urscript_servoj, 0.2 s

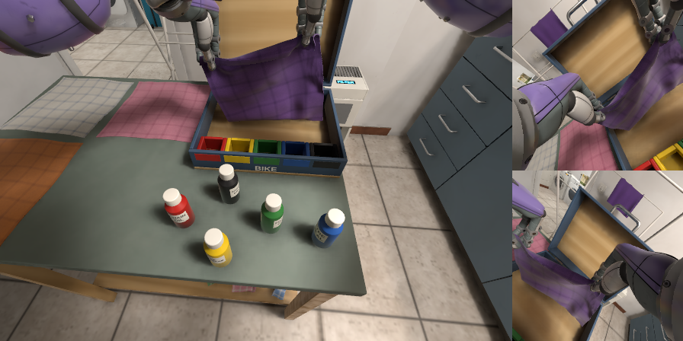R joints 125 29 -71 90 59 -75 44, 652 -44 226, 17 5 -98, 95 27 17, 0, tips 15 37 126, 20 52 126, 4 51 126, -13 47 122. L joints 125 44 -78 103 58 -75 55, 625 132 185, 14 -2 -99, -98 10 -14, 0, tips 15 -36 125, 21 -51 126, 5 -50 125, -12 -47 121. Torso joints 318. Base. Head 5 52. Camera 190 7 392, 61 5 -79, 9 -100 0
servoj([2.1896, 0.5109, -1.2424, 1.5724, 1.0377, -1.3116, 0.7639]) # right
rq_move(255) # right
set_thumb([0.015, 0.037, 0.126]) # right
set_index([0.020, 0.052, 0.126]) # right
set_middle([0.004, 0.051, 0.126]) # right
set_ring([-0.013, 0.047, 0.122]) # right
servoj([2.1898, 0.7633, -1.3608, 1.7919, 1.0137, -1.3137, 0.9523]) # left
rq_move(255) # left
set_thumb([0.015, -0.036, 0.125]) # left
set_index([0.021, -0.051, 0.126]) # left
set_middle([0.005, -0.050, 0.125]) # left
set_ring([-0.012, -0.047, 0.121]) # left
set_torso([0.318])
set_base([0.000, 0.000, 0.0000])
set_head([0.0876, 0.9070])

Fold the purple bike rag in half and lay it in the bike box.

servoj([2.1877, 0.5171, -1.2412, 1.5908, 1.0353, -1.3177, 0.7744]) # right
set_thumb([0.017, 0.060, 0.117]) # right
set_index([0.019, 0.037, 0.121]) # right
set_middle([0.004, 0.044, 0.123]) # right
servoj([2.1878, 0.7664, -1.3609, 1.8000, 1.0113, -1.3151, 0.9570]) # left
set_thumb([0.017, -0.057, 0.117]) # left
set_index([0.020, -0.038, 0.121]) # left
set_middle([0.005, -0.045, 0.123]) # left
set_ring([-0.012, -0.048, 0.121]) # left
set_head([0.0894, 0.9068])
